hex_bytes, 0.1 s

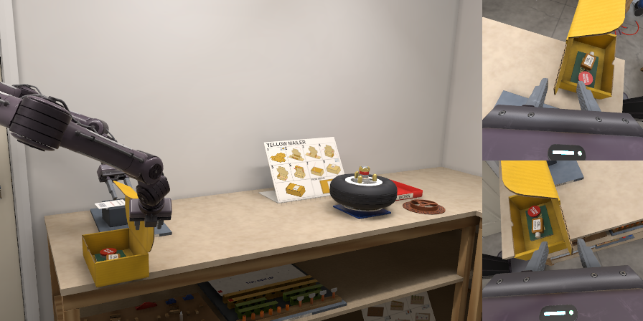R -261 477 1278, -21 71 67, 97 4 25, 50. L -410 479 1577, 41 71 -57, -79 -4 -62, 50. Base. Camera 664, 0 22 98, 100 -1 0

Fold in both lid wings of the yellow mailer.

7FD80B89480D801806E798017FD8998058037F6E8C800800800
